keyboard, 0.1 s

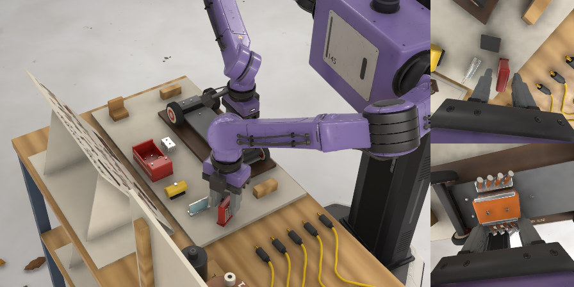R 65 1071 1239, -1 100 0, -54 0 84, 53. L 28 1070 996, 0 100 0, 85 0 -53, 38. Base. Camera 1914, 0 67 75, 100 0 0

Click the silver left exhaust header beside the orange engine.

R> r1 x10
